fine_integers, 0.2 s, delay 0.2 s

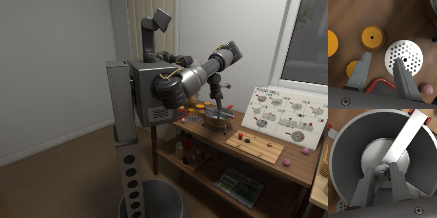R 539 43 163, 28 -11 -95, -32 -95 1, 22. L 498 281 173, 29 -25 -93, -64 -76 0, 34. Base. Camera -154 -835 623, 28 87 -41, 95 -32 -2
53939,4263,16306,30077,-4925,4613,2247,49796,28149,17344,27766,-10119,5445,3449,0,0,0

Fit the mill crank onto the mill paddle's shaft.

53973,4279,15504,30073,-4926,4624,997,49790,28143,17352,27751,-10120,5441,3449,0,0,-1
